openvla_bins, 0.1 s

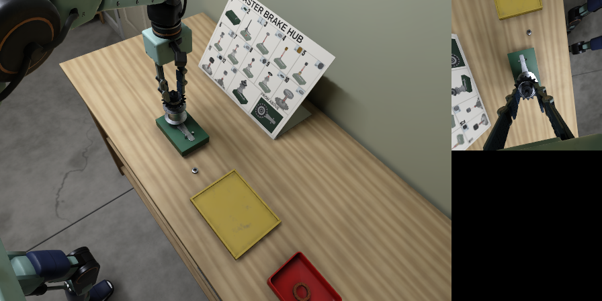R -144 -166 757, -9 54 84, -75 52 -41, 37. Base. Camera 1573, 8 -54 -84

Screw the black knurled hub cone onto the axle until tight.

128 128 129 131 104 91 69 128 128 128
